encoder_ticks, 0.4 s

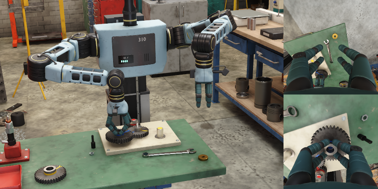R joints 85 47 -98 122 -99 82 2, 381 -132 71, -1 0 -100, -28 -96 0, 4, tips 20 -9 128, 19 11 129, -19 14 130, -19 -16 131. L joints 116 28 -115 75 -65 85 23, 555 162 227, 0 0 -100, 96 -30 0, 37, tips 19 27 131, 19 -27 131, -19 -26 131, -19 27 131. Torso joints 715. Base. Camera 1954 -373 796, -92 20 -34, 23 97 -4
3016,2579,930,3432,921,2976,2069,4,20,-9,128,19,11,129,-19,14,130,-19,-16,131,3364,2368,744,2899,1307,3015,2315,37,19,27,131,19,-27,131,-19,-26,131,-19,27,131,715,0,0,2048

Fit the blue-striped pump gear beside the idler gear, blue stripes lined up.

3004,2575,923,3427,907,2965,2070,0,18,-3,125,19,-5,121,-19,-5,121,-19,5,121,3364,2370,744,2900,1307,3015,2315,37,18,27,131,19,-27,130,-19,-27,131,-19,26,131,715,0,0,2048
